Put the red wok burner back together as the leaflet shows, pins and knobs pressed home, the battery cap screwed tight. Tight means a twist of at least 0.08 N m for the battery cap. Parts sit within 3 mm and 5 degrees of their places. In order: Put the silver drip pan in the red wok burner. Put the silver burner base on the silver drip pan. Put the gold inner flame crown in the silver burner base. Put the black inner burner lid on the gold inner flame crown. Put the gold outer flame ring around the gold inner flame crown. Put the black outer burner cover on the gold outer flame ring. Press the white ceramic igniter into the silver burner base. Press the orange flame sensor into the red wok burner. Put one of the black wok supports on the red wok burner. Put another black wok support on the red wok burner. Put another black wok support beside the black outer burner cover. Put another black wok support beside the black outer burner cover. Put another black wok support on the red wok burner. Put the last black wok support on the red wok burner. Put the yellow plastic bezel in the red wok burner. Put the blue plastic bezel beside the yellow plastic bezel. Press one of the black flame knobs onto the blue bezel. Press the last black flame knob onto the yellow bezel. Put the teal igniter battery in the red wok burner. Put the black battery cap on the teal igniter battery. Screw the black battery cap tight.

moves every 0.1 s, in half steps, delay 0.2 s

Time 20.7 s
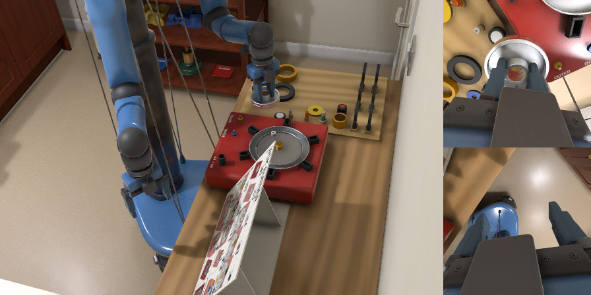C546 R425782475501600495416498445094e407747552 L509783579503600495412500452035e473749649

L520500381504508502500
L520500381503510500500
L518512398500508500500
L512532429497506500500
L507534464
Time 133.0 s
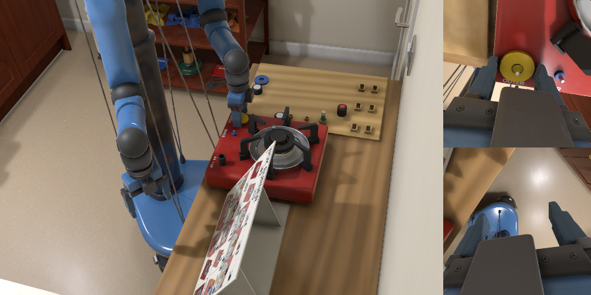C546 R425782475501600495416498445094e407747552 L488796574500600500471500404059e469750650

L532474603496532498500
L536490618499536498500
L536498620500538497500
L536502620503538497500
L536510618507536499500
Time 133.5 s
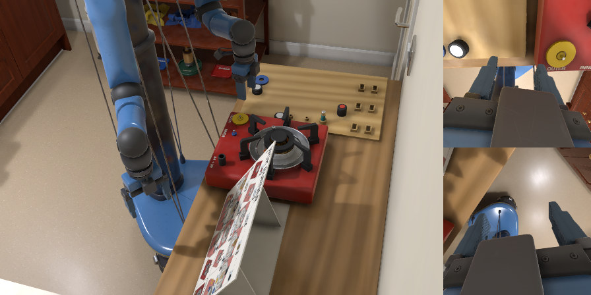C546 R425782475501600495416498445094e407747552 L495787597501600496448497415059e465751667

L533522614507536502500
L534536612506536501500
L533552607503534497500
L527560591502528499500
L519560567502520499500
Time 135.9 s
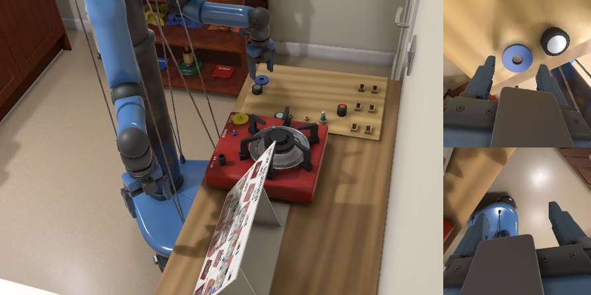C546 R425782475501600495416498445094e407747552 L509806641500600500414500449066e438745679

L500524500
L500510500
L500502500
hold
hold
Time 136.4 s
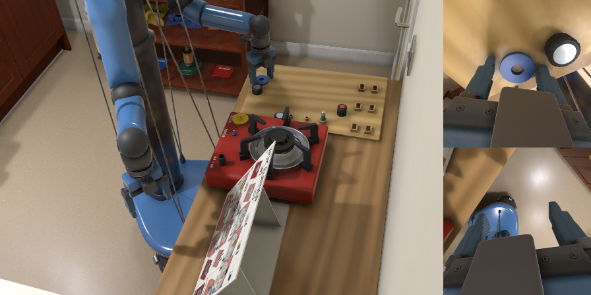C546 R425782475501600495416498445094e407747552 L509812641500600500414500449066e439745679

L500500500500500500460
L500500500500500500460
L500500500500500500460
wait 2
L498498501500500500460
L498498501500500500490
L500500500500500500490
L499482496500502500490
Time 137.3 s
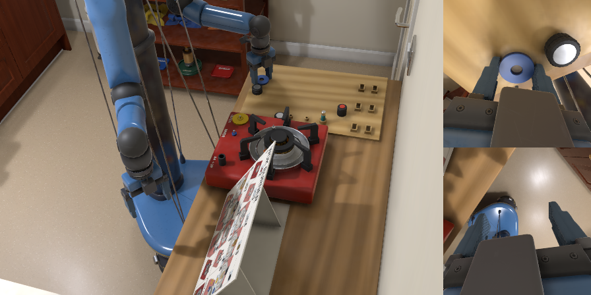C546 R425782475501600495416498445094e407747552 L509812641500600500414500449053e439745679

L496448485500506500500
L491418473500510500500
L487398459500516500500
L482396443499522498500
L478406425493530495500
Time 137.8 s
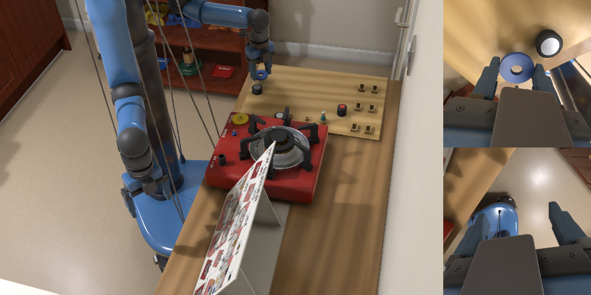C546 R425782475501600495416498445094e407747552 L508802637500600500412500452053e440746680

L476428406491536492500
L470458390489542493500
L464482380491548495500
L462494377492548496500
L462498377495548497500
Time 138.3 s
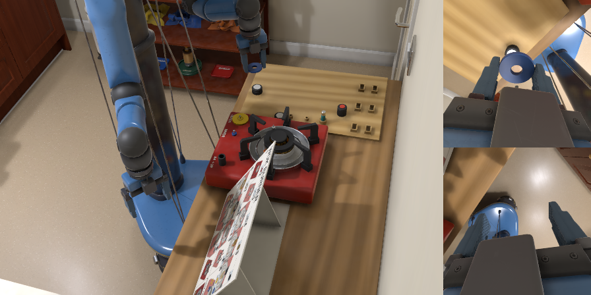C546 R425782475501600495416498445094e407747552 L501780615505600494402504480053e454749680

L462500377499548498500
L462500377500550500500
L460500378502550499500
L461508382507548499500
L462520387515546503500
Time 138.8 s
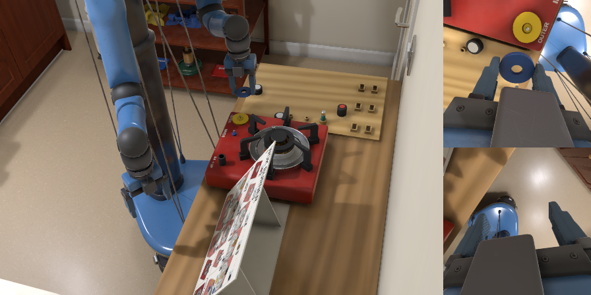C546 R425782475501600495416498445094e407747552 L491780582504599489404506526053e467751660

L471538410515538503500
L484562449510522502500
L495560481
L499530498500502500500
hold
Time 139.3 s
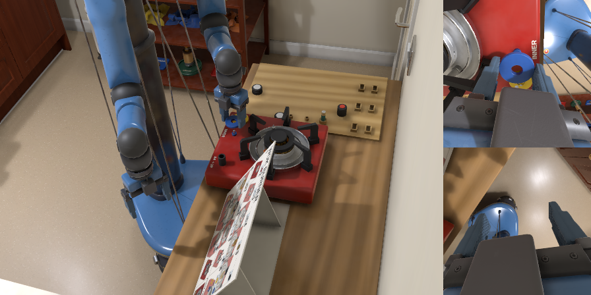C546 R425782475501600495416498445094e407747552 L482788557500600500419500558053e470746635

hold
hold
hold
hold
L500502497
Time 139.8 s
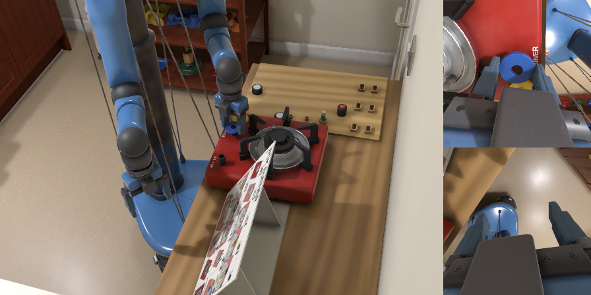C546 R425781475501600495416498445094e407747552 L482792557500600500419500559053e470746635

hold
hold
hold
hold
L501510502
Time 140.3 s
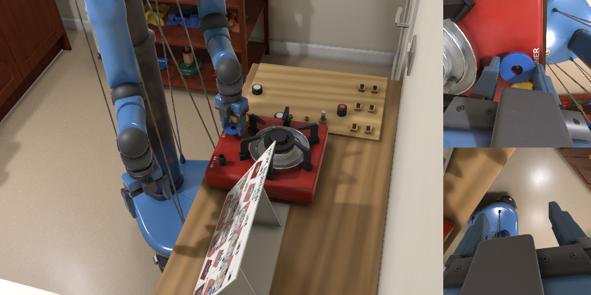C546 R425782475501600495416498445094e407747552 L482792556500600500419500559053e470746634

L501522502
L501528502
L500528503
L498516501
L500508500
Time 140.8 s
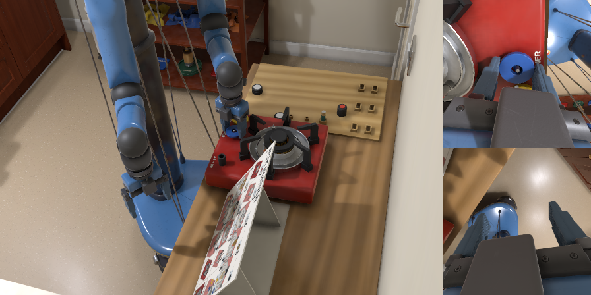C546 R425782475501600495416498445094e407747552 L483796556500600500419500559053e470746635

hold
hold
L500500500500500500510
L500500500500500500506
hold
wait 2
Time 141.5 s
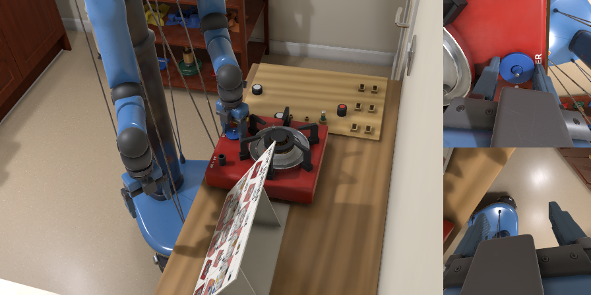C546 R425782475501600495416498445094e407747552 L482798557500600500419500559053e470746635

L500500500
L501482502
L500448503500498500500
L503416510494494499500
L508398519483488498500
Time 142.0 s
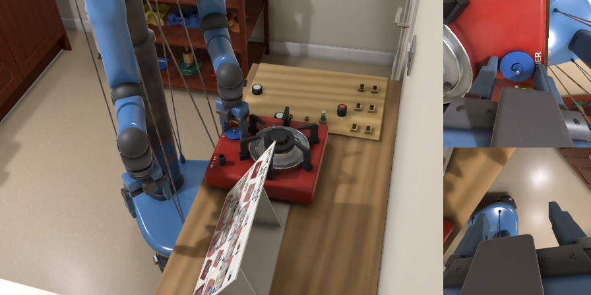C546 R425782475501600495416498445094e407747552 L483796557500600500419500559059e470746635

L517410546477474498500
L529442580479456499500
L536474605486444501500
L538494616494438505500
L536512618501438507500
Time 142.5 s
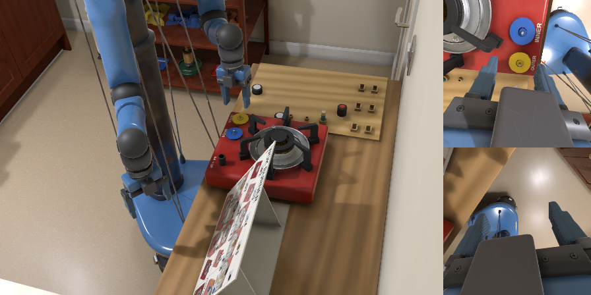C546 R424782475501600495416498445094e407747552 L487775570504599484407509535059e469749647

L536530615506440508500
L534544612512440508500
L531556609515442509500
L530564607516446510500
L530566604515446509500
